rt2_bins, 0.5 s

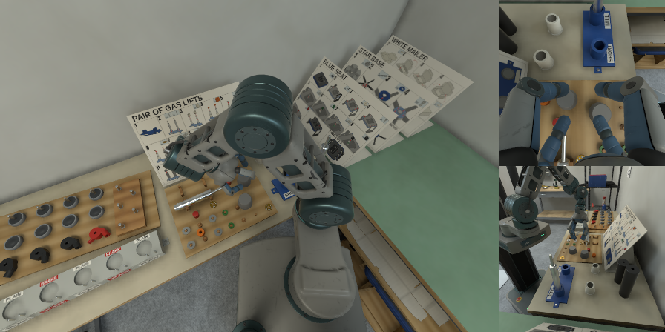R 395 197 139, 26 -50 -82, -90 19 -40, 59, tips 0 -39 158, 40 0 157, 0 39 158, -40 0 157. Base. Head 1 57. Camera 10 165 787, 55 1 -84, 2 -100 0

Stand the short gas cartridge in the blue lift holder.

0 109 205 115 192 160 134 161 128 128 128 128 128 128 128 128 128 128 128 128 128 128 128 128 128
